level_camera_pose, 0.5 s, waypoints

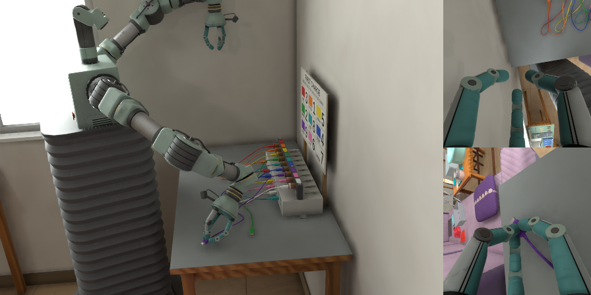R -102 858 1261, -56 64 -52, 47 77 44, 4, tips 0 -4 144, 13 3 145, -13 3 145. L -46 375 2043, 0 100 0, 37 0 -93, 30, tips 0 23 147, 20 -11 147, -20 -11 147. Camera 902, -3 39 92, 100 7 0
R474715565444564448547577544004t500500500i500500500m500500500 L489594761500600500537500407030t500500500i500500500m500500500

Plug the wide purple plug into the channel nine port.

R479709566481565426519576562000t500503498i482496491m519496490 L489594761500600500537500407031i501500500
